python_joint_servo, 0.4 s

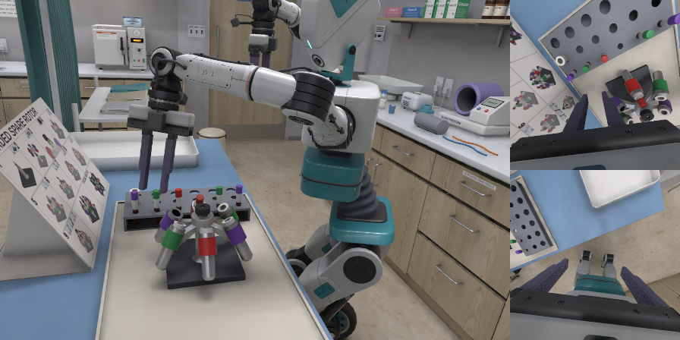R joints 146 1 -96 78 -34 98 -102, 299 58 281, 0 0 -100, 0 -100 0, 128. L joints -10 115 17 93 100 -95 -72, 399 550 140, 4 25 -97, -98 -16 -8, 34. Torso joints 262. Base. Camera 13 1221 486, 22 -90 -37, -96 -26 6
right.servo_j([2.548, 0.023, -1.671, 1.362, -0.600, 1.707, -1.785])
right.gripper.move(0.128)
left.servo_j([-0.166, 2.005, 0.300, 1.623, 1.753, -1.653, -1.251])
left.gripper.move(0.034)
torso.move(0.262)
base.move(0.000, 0.000, 0.000)

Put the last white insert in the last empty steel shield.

right.servo_j([2.547, 0.022, -1.671, 1.360, -0.599, 1.707, -1.785])
left.servo_j([-0.549, 2.229, 0.475, 1.307, 2.082, -1.551, -0.932])
